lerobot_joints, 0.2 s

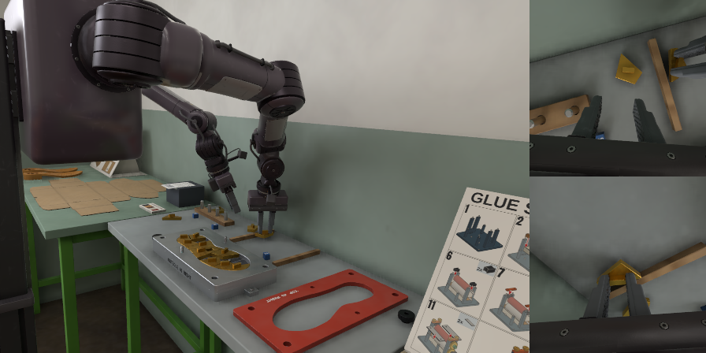R joints 83 -3 -117 56 -50 8 -86, 563 78 31, 11 21 -97, -88 48 0, 19. L joints 95 48 -123 105 -41 -16 -60, 529 193 76, 37 -14 -92, -36 -93 0, 38. Torso joints 823. Base. Camera -118 -775 399, 61 77 -19, 79 -61 3
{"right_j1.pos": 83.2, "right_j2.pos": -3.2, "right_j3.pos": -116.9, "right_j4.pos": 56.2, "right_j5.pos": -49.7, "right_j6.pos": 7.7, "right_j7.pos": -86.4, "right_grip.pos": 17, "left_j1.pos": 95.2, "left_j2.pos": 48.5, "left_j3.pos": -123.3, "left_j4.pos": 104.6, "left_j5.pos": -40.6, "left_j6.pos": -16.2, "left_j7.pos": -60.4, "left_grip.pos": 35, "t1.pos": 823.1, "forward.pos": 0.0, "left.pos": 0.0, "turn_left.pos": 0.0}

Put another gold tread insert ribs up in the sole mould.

{"right_j1.pos": 83.9, "right_j2.pos": -1.7, "right_j3.pos": -114.2, "right_j4.pos": 59.4, "right_j5.pos": -53.3, "right_j6.pos": 5.8, "right_j7.pos": -79.6, "right_grip.pos": 0, "left_j1.pos": 98.6, "left_j2.pos": 47.0, "left_j3.pos": -123.6, "left_j4.pos": 100.8, "left_j5.pos": -51.9, "left_j6.pos": -5.5, "left_j7.pos": -59.5, "left_grip.pos": 35, "t1.pos": 824.4, "forward.pos": 0.1, "left.pos": -0.1, "turn_left.pos": 0.0}
